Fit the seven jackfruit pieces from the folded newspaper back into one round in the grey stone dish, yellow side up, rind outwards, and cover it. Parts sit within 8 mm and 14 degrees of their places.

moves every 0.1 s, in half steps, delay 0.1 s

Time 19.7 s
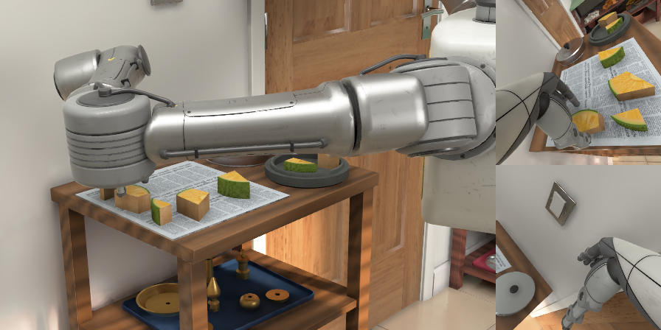C519 R506554688500600500409500542104t509490633i525612635m507613635r489613631e601547698 L448625592499600500460499408033t513484634i516416636m506453580r489457571e459571486

Re496498501 L502506498t501493500i500506500
Lt500503500i500502500
Lt500499499i501506498m500500499r500500499
Lt500496499i501508498m500500496r500500497
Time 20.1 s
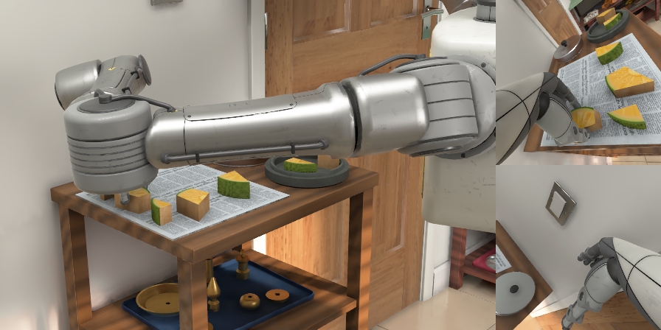C519 R506554689500600500409500542104t509490633i525612635m507613635r489613631e601547698 L449628592500600500459500409026t513480634i516423636m506453580r489457571e459573486

Lt500494499
L500494498t501491499i500506499m500500497r500500497
L500482498t501492499m500500497r500500497
L502466498t500492499m500500497r500500497
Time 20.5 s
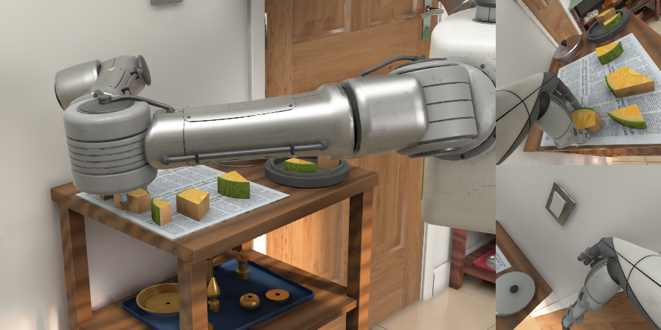C519 R506554689500600500409500542104t509490633i525612635m507613635r489613631e601547698 L448628592500600500459500409024t514480634i517426635m506453576r489457568e459573486

Re494504501 L510444501500504500500t500493499i500507499m500500497r500499497e497468508
L523430505500510500500t500494499m501500497r500499497
L550442515500524500500
L575470525498538500500t500494499i501507499m500499498r500499498
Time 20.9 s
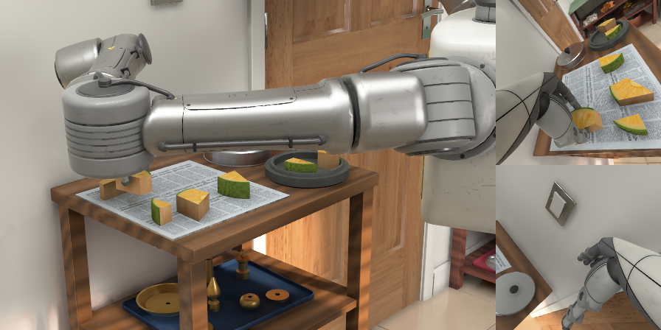C519 R506554688500600500409500542104t509490633i525612635m507613635r489613631e601547698 L451618593499600500456500410024t514479634i516425635m507453572r489456564e459567486

L592490534498546500500
L600496535500548500500
L604498535500550500500e500508569
L604498535500550498500e503506575
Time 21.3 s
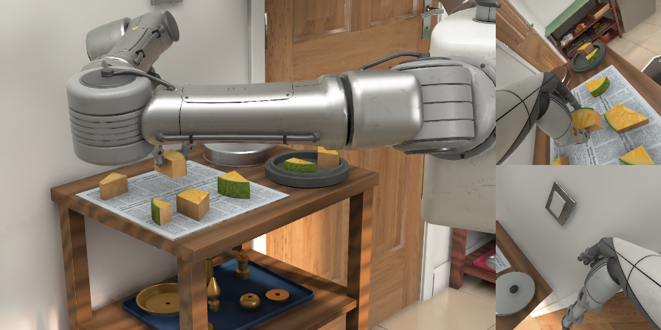C519 R506554689500600500409500542104t509490633i525612635m507613635r489613631e601547698 L468614599499600499431499427024t514479634i516426636m507452570r489455562e458567497

L604500535500550498500e508508584
L604500535500550498500t500493499m500500499r500499500e512510587
L602498535500550500500t500493499e517508591
L604498535498552500500t500493499e524506600
